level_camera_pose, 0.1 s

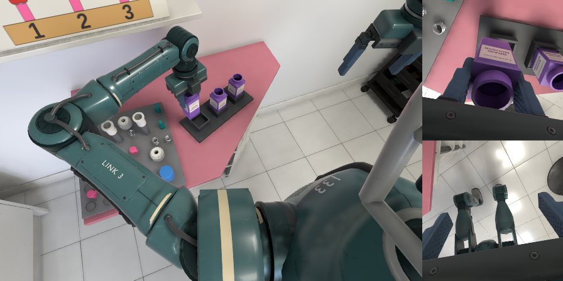R 362 348 351, 0 100 0, 100 0 4, 110. L -64 544 408, 0 100 0, 77 0 64, 45. Base. Camera 705, 1 90 44, 100 -1 0
R590587338500600500600500504110 L484636352500600500577500564045 B500500500

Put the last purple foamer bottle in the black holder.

L490643353500600500574500567036
